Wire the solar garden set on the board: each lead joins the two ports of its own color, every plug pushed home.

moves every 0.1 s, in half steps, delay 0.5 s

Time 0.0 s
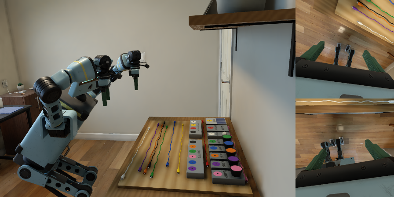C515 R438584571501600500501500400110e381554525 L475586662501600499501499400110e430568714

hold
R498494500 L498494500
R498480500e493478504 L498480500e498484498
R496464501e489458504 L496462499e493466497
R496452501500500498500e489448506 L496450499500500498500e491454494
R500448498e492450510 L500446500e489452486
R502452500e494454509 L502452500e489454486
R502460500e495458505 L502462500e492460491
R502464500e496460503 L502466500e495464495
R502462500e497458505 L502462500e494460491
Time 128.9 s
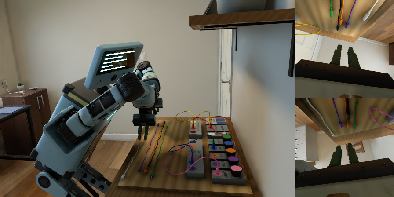C515 R485622527487567427598499481019e478552500 L506622641513567573402500518019e493558673

R498516492 L502518508
hold
hold
R500500500
hold
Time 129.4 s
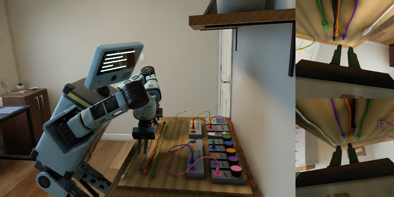C515 R483639522487567427598499481019e482560499 L506639645513567573402500518019e497567674

hold
R498506490500502500500 L502506510
R496514478500504500500 L506516521500502500500e493504514
R493526467500508500500 L511528535500504500500
R490532459500510500500 L513534542500504500500
R489532464500510500500 L510534539e486536540
R493528475500508500500 L506528527500502500500e490540531
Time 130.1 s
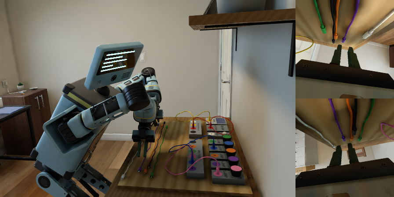C515 R483641521487567427598499481019e483561498 L506641646513567573402500518019e498568674

R495524487 L503524514e496528519
R499518494 L501518504
R500510498 L500510502
hold
hold
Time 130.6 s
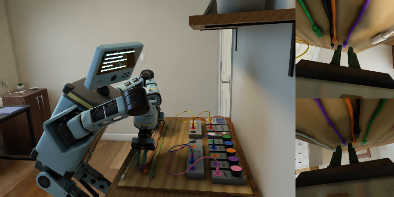C515 R481649512480567428596499473019e483565491 L509650656515567573402500520019e494576684

hold
R500502500500500500481 L500506500500500500481
hold
L500506500498500500500
hold
R502500500502500500500 L500502500
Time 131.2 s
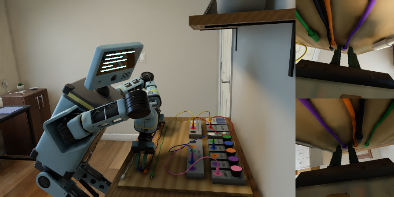C515 R480652511480567428596499473019e484567491 L509652657516567573402500521019e494578684

R502494502506500499500 L500488498494498501500
R502486502509502496500 L501470496490496500500
R500474502513504491500e478468474 L504444487483494497500e469486531
R501464504518504488500e472464461 L507424472479492496500e467488531
R507458505522506487500e467476439 L516422450475492495500e485478507
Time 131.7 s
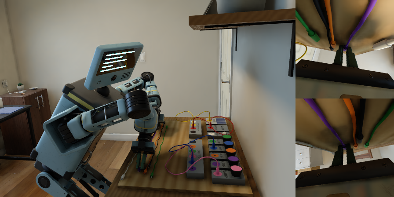C515 R480652511480567428596499473011e484567490 L509652657516567573402501521011e494578684

R512456500524506489500e465492425 L528430427473490495500e504464481
R520456496526506487500e459492429 L535442409473490495500e521458461
R525458495526506487500 L537454401471490496500
R529462494526506487500e461502436 L539462398471490496500
R533466493526506487500e465518436 L541468398471490496500
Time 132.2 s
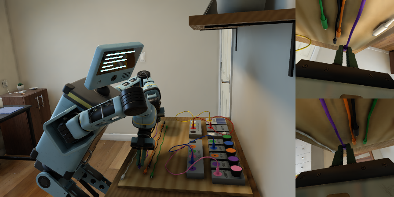C515 R481645512484576438595496470011e478561481 L510639652514576563401505515011e488574690

R539470490526506487500e466520444 L542474394471490496500
R543472489524506487500 L542482392471490496500
R545474489524506487500 L543490391470488494500
R545478491525506485500e471524457 L543494391470490494500e527500442
R547482489525508485500e475536458 L543498389471490496500e525502444
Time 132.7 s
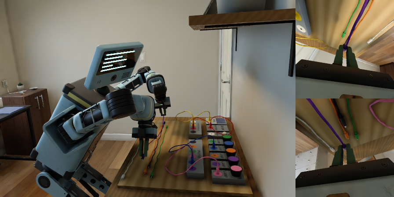C515 R487634511491591459593493463011e467561462 L520625627512590542401512504011e494565676

R546482487526506487500 L543500389471490496500e525508442
R548484486526506487500 L545502391470490494500e525512440
R551486488526506487500 L545502391470490494500e521514443
R551486488525506485500 L545500391470490494500e520518439
R550488486525506485500 L545500391470488494500e518522439
